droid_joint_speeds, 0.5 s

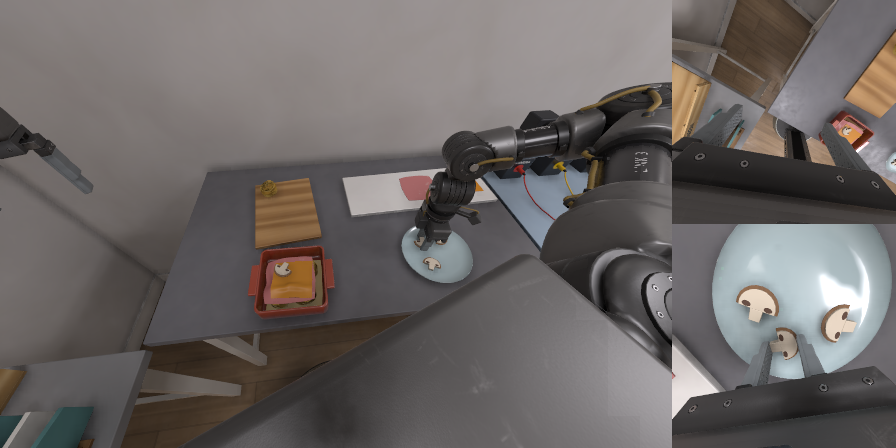R joints 106 71 -128 131 -69 -11 85, 340 -430 19, 0 0 -100, -88 48 0, 35. L joints 137 24 -131 88 -74 42 145, 552 277 322, 0 0 -100, 0 -100 0, 110. Torso joints 762. Base. Head -26 52. Camera 118 -33 571, 56 -27 -78, -44 -90 0

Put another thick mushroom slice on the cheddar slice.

[0.28, -0.13, 0.17, 0.23, -0.24, 0.33, 0.32, 0.71, 0.00, 0.00, 0.00, -0.01, 0.00, 0.00, -0.01, 0.00, 0.000, 0.000, 0.000, 0.000, 0.00, 0.00]
